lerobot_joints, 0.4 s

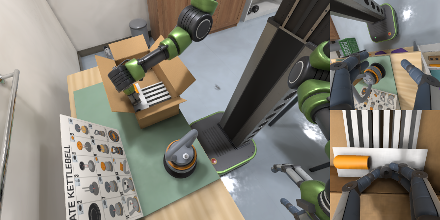R joints -12 21 62 -39 -94 -88, 548 -191 143, -16 -1 -99, -12 99 1, 18, tips 0 -17 144, 12 18 146, -12 18 146. L joints 46 -14 125 -6 -97 -157, 265 390 263, -15 -40 -90, 30 85 -43, 70, tips 0 44 145, 12 -43 147, -12 -43 147. Torso joints 780. Base. Camera 575 333 776, -18 -52 -83, -92 40 -5
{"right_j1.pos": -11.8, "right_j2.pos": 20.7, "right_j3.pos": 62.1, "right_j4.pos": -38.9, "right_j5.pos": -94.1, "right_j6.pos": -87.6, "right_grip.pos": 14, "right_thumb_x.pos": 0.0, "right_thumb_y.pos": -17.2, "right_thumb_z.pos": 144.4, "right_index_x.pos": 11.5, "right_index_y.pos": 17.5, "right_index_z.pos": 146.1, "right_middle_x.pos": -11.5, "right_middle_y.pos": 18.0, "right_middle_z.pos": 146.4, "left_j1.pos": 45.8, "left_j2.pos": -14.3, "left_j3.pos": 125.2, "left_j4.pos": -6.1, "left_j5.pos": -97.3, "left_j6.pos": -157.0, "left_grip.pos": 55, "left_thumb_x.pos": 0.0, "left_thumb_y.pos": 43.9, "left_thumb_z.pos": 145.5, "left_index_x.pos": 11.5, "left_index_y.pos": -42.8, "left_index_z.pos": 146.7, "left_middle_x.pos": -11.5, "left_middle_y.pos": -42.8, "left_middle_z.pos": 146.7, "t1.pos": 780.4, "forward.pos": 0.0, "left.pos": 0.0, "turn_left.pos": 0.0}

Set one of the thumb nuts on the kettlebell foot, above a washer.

{"right_j1.pos": -14.8, "right_j2.pos": 15.6, "right_j3.pos": 80.3, "right_j4.pos": -40.1, "right_j5.pos": -101.9, "right_j6.pos": -97.0, "right_grip.pos": 3, "right_thumb_x.pos": 0.0, "right_thumb_y.pos": -6.1, "right_thumb_z.pos": 139.9, "right_index_x.pos": 11.5, "right_index_y.pos": 8.1, "right_index_z.pos": 142.9, "right_middle_x.pos": -11.5, "right_middle_y.pos": 8.6, "right_middle_z.pos": 143.0, "left_j1.pos": 45.8, "left_j2.pos": -14.4, "left_j3.pos": 125.2, "left_j4.pos": -6.1, "left_j5.pos": -97.3, "left_j6.pos": -157.0, "left_grip.pos": 56, "left_thumb_x.pos": 0.0, "left_thumb_y.pos": 44.0, "left_thumb_z.pos": 145.5, "left_index_x.pos": 11.5, "left_index_y.pos": -43.1, "left_index_z.pos": 146.7, "left_middle_x.pos": -11.5, "left_middle_y.pos": -43.1, "left_middle_z.pos": 146.7, "t1.pos": 780.4, "forward.pos": 0.0, "left.pos": 0.0, "turn_left.pos": 0.0}
